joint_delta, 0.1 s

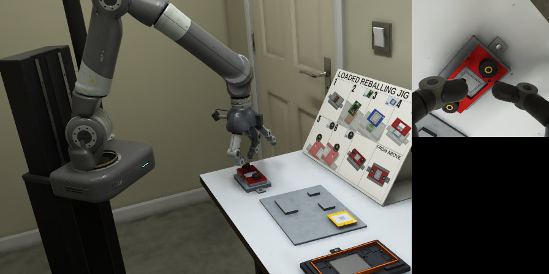R joints -29 16 2 118 -15 53 -68, 449 232 66, 0 0 -100, 8 100 0, 25, tips 0 -26 158, 30 123 159, 0 23 160, -30 125 157. Torso joints 661. Base. Camera 1036 -916 644, -50 79 -35, 86 49 -13

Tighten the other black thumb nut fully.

R537498550504482499264499t500500500i500503498m500501500
